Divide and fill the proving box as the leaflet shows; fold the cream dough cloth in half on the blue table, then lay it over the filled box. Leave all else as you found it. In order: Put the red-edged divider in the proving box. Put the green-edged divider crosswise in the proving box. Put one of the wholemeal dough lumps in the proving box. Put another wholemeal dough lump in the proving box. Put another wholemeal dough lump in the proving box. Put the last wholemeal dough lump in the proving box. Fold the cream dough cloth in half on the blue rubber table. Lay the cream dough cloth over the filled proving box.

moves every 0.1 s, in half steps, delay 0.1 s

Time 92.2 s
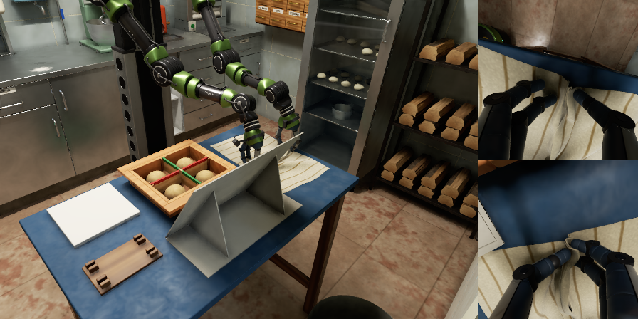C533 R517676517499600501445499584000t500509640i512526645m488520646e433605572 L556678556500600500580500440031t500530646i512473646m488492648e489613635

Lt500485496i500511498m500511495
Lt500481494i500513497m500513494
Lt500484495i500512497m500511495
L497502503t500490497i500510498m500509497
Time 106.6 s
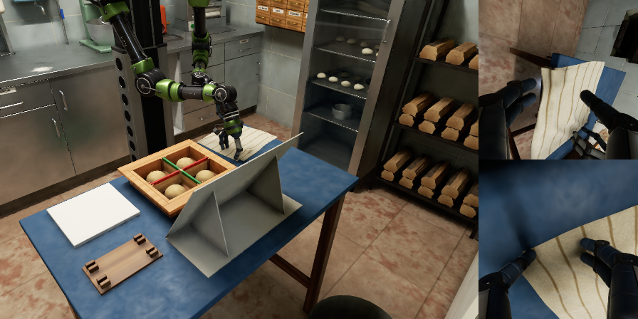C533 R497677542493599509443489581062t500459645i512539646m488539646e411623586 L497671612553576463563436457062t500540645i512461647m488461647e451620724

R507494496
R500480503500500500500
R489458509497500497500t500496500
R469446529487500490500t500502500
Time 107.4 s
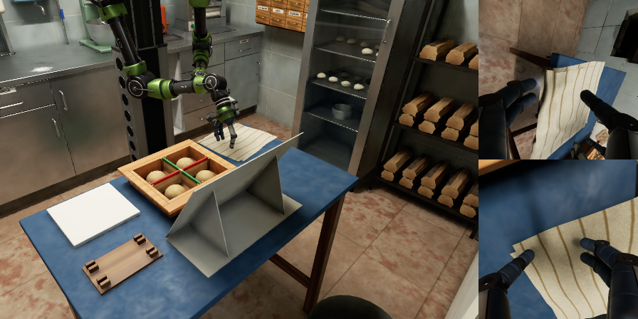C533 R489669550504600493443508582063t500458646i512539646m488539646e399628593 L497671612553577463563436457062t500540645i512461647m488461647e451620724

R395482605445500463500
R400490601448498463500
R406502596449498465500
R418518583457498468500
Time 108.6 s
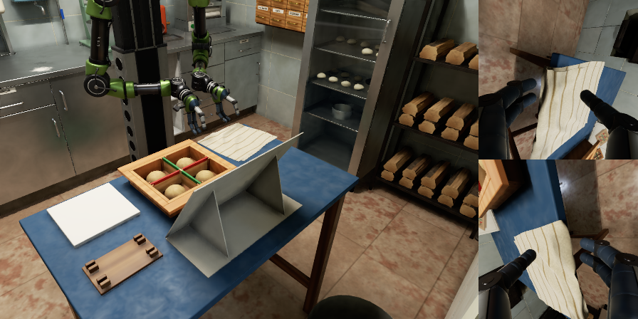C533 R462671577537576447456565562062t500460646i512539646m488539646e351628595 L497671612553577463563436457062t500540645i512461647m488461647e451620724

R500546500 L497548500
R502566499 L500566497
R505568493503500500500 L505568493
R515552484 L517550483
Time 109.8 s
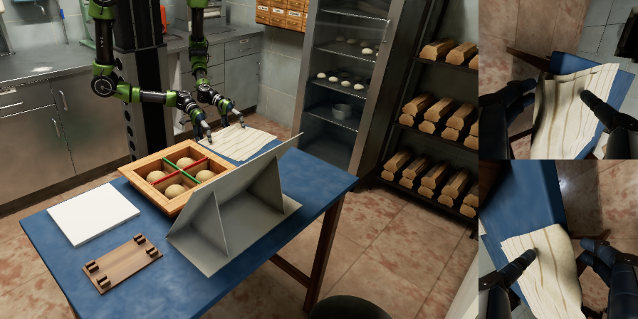C533 R469684571537577448456564563062t500460646i512539646m488539646e358630600 L503684605553577463563436456062t500540645i512461647m488461647e447625714

R497492503t500504500i500496500m500496500 L497494503t500496500i500504500m500504500
R495488504t500505500i500495500m500495500 L495488504t500495500i500505500m500505500
R494484505t500505500i500495500 L494484505t500495500i500505500m500505500
R494484505t500505500i500495500m500495500 L494484505t500495500i500505500m500505500
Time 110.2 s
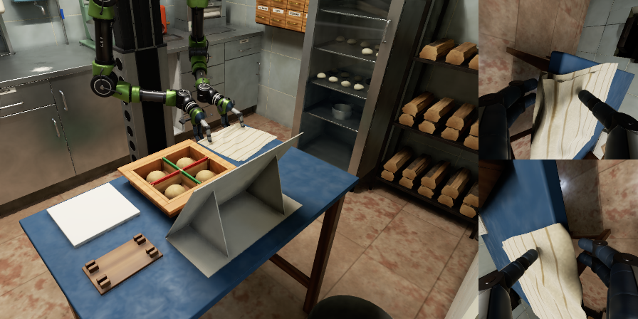C533 R469683571537577448456564563055t500463646i512535646m488536646e358630599 L503683605553577463563436456055t500537645i512464647m488465647e447625714

R494484505t500505500i500495500m500495500 L494484505t500495500i500505500m500505500
R495484504t500505500i500495500m500495500 L494484505t500495500i500505500m500505500
R495486504t500505500i500495500m500495500 L494486505t500495500i500505500m500505500
R497486505t500505500i500495500m500495500 L495486504t500495500i500505500m500505500
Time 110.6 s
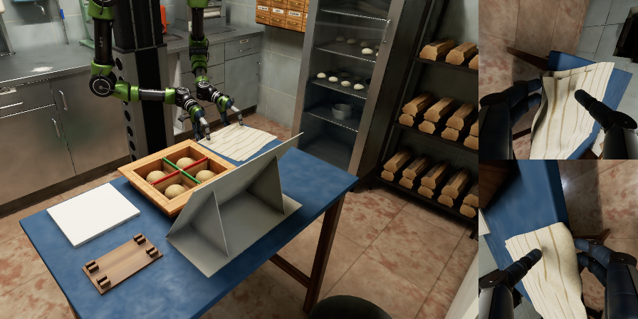C533 R468680572537577448456564563044t500469646i512530647m488530646e356630599 L502680606553577463563436456045t500531645i512470647m488469647e447624716

R495486507t500505500i500495500m500495500 L497486505t500495500i500505500m500505500
R494486505t500505500i500495500m500495500 L497484505t500495500i500505500m500505500
R494486505t500505500i500495500m500495500 L494484505t500495500i500505500m500505500
R494486505t500505500i500495500m500495500 L494486505t500495500i500505500m500505500
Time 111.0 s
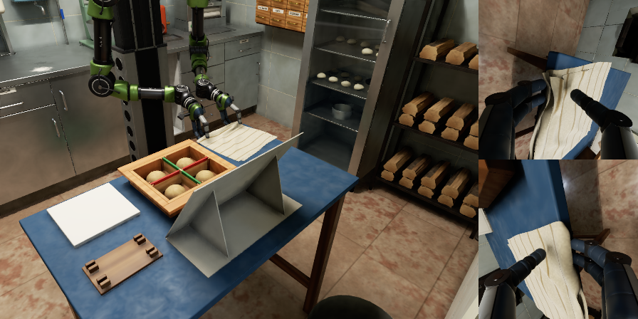C533 R467678572537577448456564563033t500475646i512524646m488525646e356630599 L502678607553577463563436457033t500525645i512475647m488475647e447623717

Rt500505500i500495500m500495500 Lt500495500i500505500m500505500
R495496504t500505500i500495500m500495500 L495498504t500495500i500505500m500505500
R497500503t500505500i500495500m500495500 Lt500495500i500505500m500505500
R497502503t500505500i500495500m500495500 L497502503t500495500i500505500m500505500
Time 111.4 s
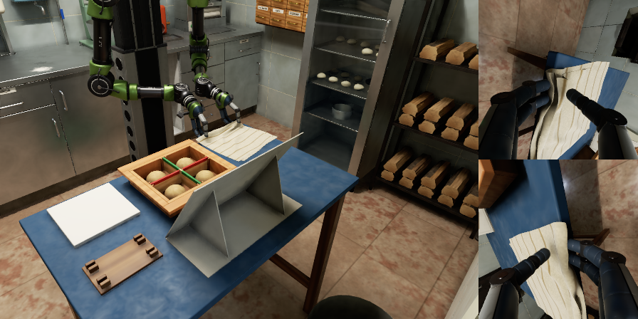C533 R467677573537577448456564563021t500480646i512519647m488519646e355629598 L501677608553577463563436457022t500520645i512481647m488480647e448623718

R497502503t500505500i500495500m500495500 L497502503t500495500i500505500m500505500
R497502503t500505500i500495500m500495500 L497502503t500495500i500505500m500505500
R497502503t500505500i500495500m500495500 L497502503t500495500i500505500m500505500
R497502503t500505500i500495500m500495500 L497502503t500495500i500506500m500505500
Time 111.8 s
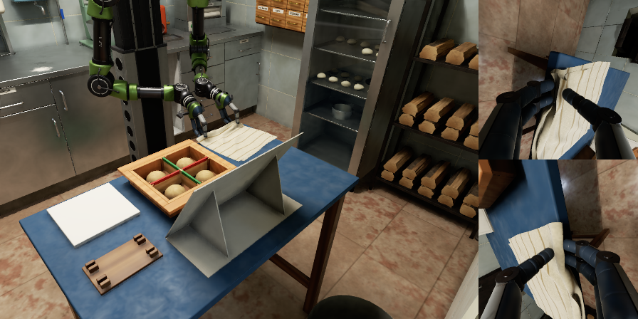C533 R466677573537577448456564563010t500486646i512513647m488514647e355629598 L501677608553577463563436457010t500514645i512486647m488486647e448623718

R497502503t500505500i500495500m500495500 L497502503t500495500i500506500m500505500
Rt500506500i500495500m500495500 Lt500495500i500506500m500506500
Rt500506500i500495500m500495500 Lt500495500i500506500m500506500
Rt500506500i500494500m500495500 Lt500495500i500506500m500506500
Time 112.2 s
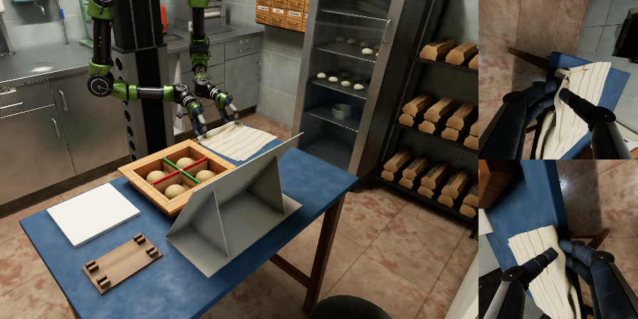C533 R466677574537577448456564563000t500492646i512509647m488508647e355629598 L500677608553577463563436457000t500509646i512492647m488491647e448623719

Rt500507499i500493499m500494500 Lt500493499i500507499m500507499
Rt500503499i500492499m500493500 Lt500498499i500507499m500508499
Rt500506497i500494497m500496498 Lt500492497i500508497m500508497
Rt500512495i500491496m500492496 Lt500487494i500511495m500511495
Rt500517492i500488494m500490494 Lt500482492i500513493m500513493
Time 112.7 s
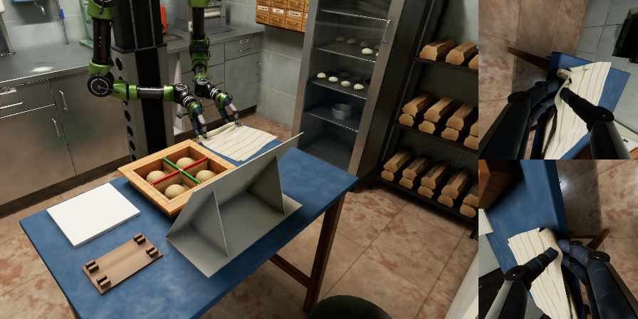C533 R466677574537577448456564563000t500492647i512507648m488506648e355629598 L500677608553577463563436457000t500510647i512494649m488493649e448623719

Rt500518492i500487495m500488495 Lt500483492
L502500499
hold
Ri500487494
hold
R499500498
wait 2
R500486497 L502484499
R502470496 L505470496
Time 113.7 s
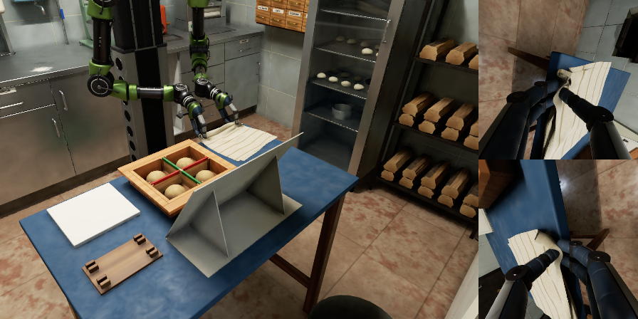C533 R466677574537577448456564563000t500493647i512507648m488506648e355629598 L500677608553577463563436456000t500508647i512494648m488493648e448623719

R503460495 L505460496
R503458495 L505460496
R503470497 L503470497
hold
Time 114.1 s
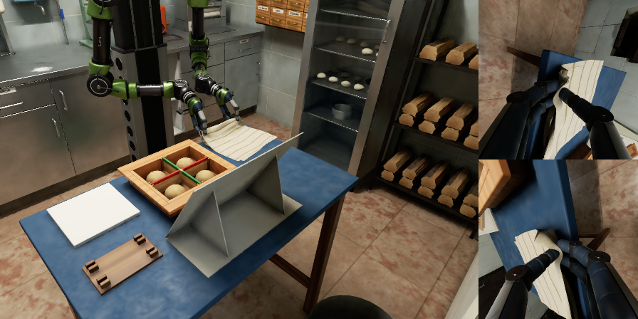C533 R467671573537577448456564563000t500493647i512507648m488506648e354629598 L501671607553577463563436456000t500508647i512493648m488493648e447623719

R500494500 L500494500
hold
hold
R508476485503500503500 L510476487504500505500
R521450469508500506500 L521450469508500509500
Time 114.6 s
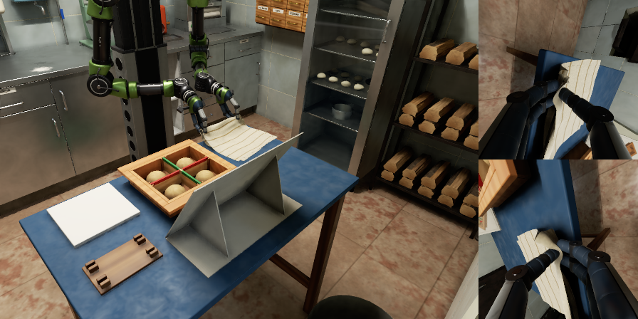C533 R467670573537577448456564563000t500493647i512507648m488506648e354629598 L501670607553577463563436457000t500508647i512493648m488493648e447623719

R535422449512500508500 L535422449510500512500
R543408437515500511500 L543408437510500515500
R550400429515500511500 L550402429511500517500i500514494
R552398425515500511500 L553402426510500515500
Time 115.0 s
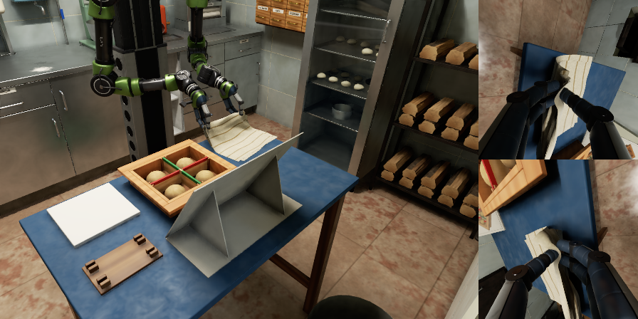C533 R472660566533582453453558567000t500493647i512507648m488506648e359630601 L506660600548581467567442454000t500508647i512493648m488493648e445626710

R555400422512500508500 L556408424510502512500
R555404419511500507500 L556412421509502511500
R556408418508500506500 L559416418508502509500
R557412415507500505500 L558420417506500508500
